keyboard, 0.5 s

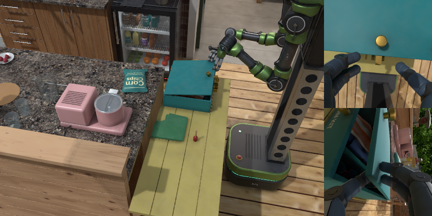R 326 1320 1728, -70 27 -66, -30 -95 -7, 7, tips 0 -13 145, 12 10 145, -12 10 146. L 326 1221 1558, -21 98 4, 20 0 98, 56, tips 0 37 146, 12 -36 147, -12 -36 147. Base. Camera 1472, 0 72 70, 100 1 0

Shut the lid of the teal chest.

R> d1 f2 i1 x7 L> a22 f28 w8 k2 l8
